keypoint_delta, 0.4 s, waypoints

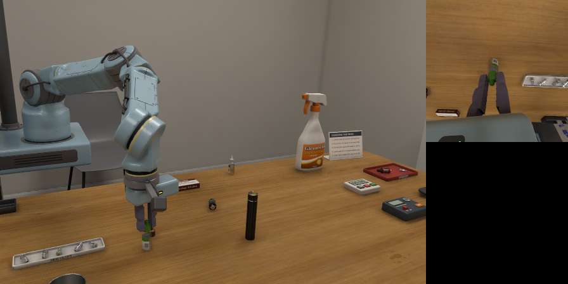R -131 369 651, 1 100 0, -74 1 -67, 15. Camera 431, 1 28 96, 100 -3 0

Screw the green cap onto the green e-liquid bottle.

R498514505491501478503500523
